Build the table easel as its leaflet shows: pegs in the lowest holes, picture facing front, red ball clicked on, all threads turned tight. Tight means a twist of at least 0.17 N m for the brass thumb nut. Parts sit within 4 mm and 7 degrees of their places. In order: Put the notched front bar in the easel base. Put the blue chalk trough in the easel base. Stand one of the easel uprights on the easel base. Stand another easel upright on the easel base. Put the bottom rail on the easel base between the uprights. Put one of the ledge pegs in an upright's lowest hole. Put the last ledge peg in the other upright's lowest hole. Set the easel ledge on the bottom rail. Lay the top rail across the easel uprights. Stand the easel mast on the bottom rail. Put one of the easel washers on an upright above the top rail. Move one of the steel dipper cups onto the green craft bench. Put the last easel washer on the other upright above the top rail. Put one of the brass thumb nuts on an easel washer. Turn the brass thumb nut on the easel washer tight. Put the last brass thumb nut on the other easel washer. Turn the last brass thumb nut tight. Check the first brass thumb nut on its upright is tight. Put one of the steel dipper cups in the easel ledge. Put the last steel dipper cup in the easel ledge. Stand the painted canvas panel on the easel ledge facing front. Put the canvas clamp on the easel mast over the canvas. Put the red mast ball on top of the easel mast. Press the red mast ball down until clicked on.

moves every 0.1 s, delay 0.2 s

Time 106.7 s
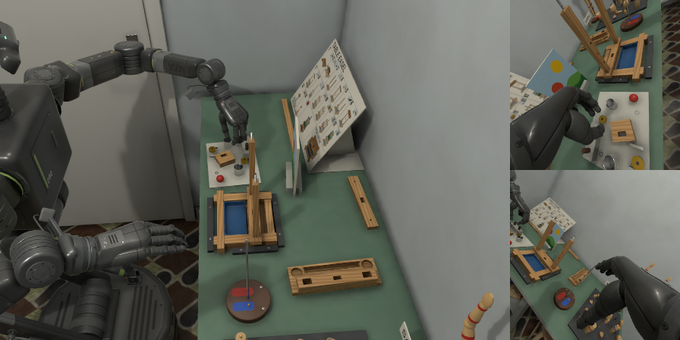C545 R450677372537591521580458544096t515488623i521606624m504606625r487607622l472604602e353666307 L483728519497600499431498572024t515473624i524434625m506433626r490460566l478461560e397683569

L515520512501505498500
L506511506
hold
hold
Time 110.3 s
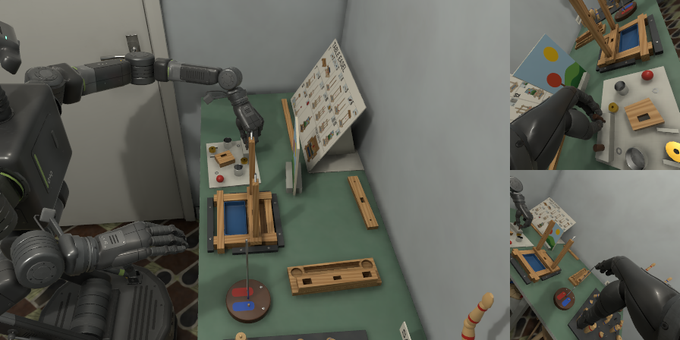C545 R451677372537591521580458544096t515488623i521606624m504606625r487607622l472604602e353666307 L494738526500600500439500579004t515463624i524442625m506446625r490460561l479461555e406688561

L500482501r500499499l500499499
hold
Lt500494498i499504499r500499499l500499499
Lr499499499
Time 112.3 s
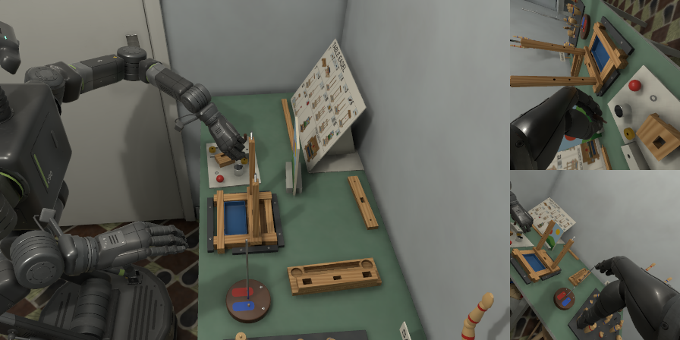C545 R451677372537591521580458544096t515488623i521606624m504606625r487607622l472604602e353666307 L488731503558578524472492596003t515463624i524442625m506447625r490458558l478459553e398687567

L493502480509510485500
L493502480509510485500t500495499r500500501
L493502481510510486500
L493502481510510486500
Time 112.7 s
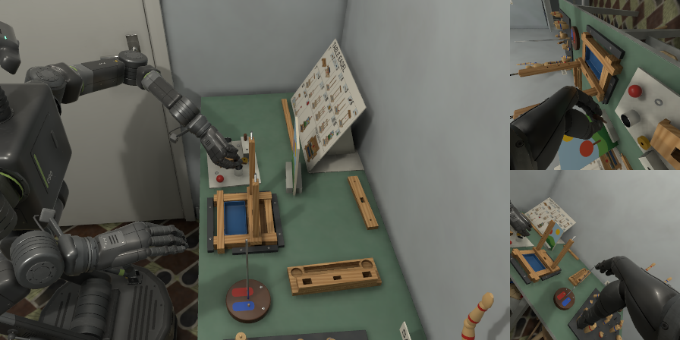C545 R451677371537591521580458544096t515488623i521606624m504606625r487607622l472604602e353666307 L485732495575561524483483597003t515463624i524442625m506447625r490458558l478459553e398691566

L493502480510510485500
L493502481510510485500
L494502481510510485500
L494502481510510485500
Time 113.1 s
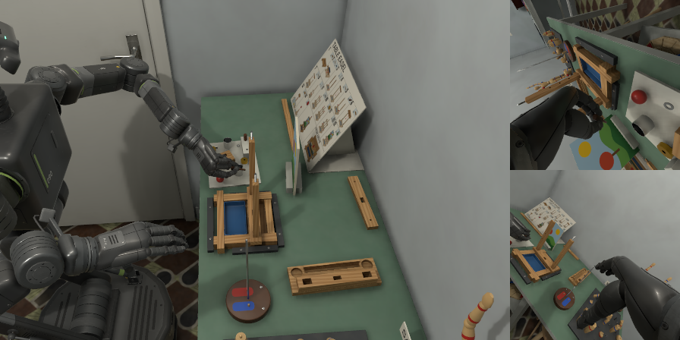C545 R451677371537591521580458544096t515488623i521606624m504606625r487607622l472604602e353666307 L483732487589542520492472596004t515463625i523443625m506447625r490458558l478459553e397696564

L494502481509510485500
L494503482509510486500
L495503482510510486500
L501502484509509487500
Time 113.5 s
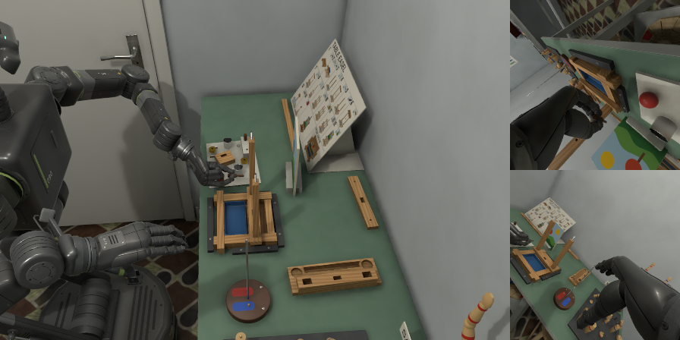C545 R451677371537591521580458544096t515488623i521606624m504606625r487607622l472604602e353666307 L481732479597521511498461592004t515463625i523443625m506447625r490458558l478459553e396702562

L511501489507507490500
L515500494504504494500
L510500498502502497500
hold
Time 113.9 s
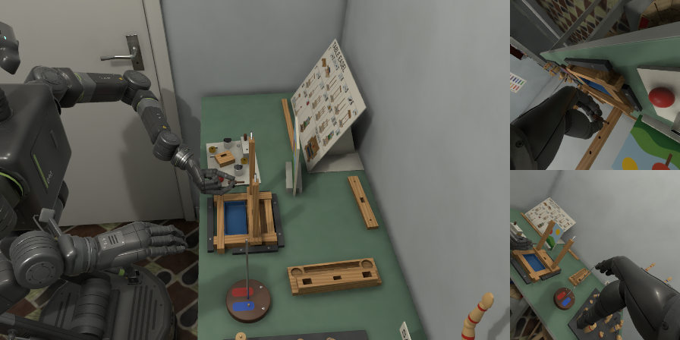C545 R450677371537591521580458544096t515488623i521606624m504606625r487607622l472604602e353666307 L483732473600505502501451587004t515463625i523443625m506447625r490458558l478459553e397706559

L500500501
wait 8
L502500502
L503500503500499501500
L504500503
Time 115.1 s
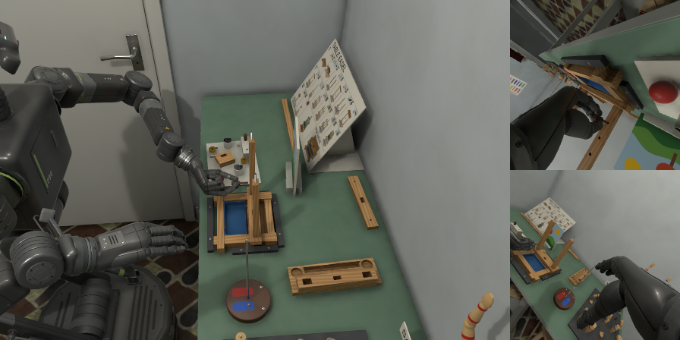C545 R451677371537591521580458544096t515488623i521606624m504606625r487607622l472604602e353666307 L484732472600503501501450587004t515463625i523443625m506447625r490458558l478459553e398706558

L504500501
L504500501
L503499501
L502499501
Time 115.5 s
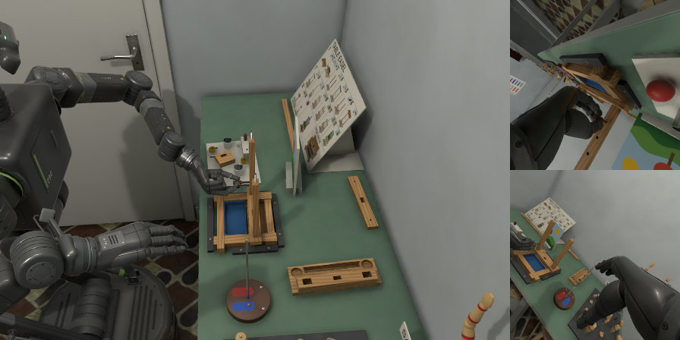C545 R451677371537591521580458544096t515488623i521606624m504606625r487607622l472604602e353666307 L486732473600504502500450587004t515463625i523443625m506447625r490458558l478459553e399705558

hold
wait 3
L502500501500500499500
L504500502
L506500502
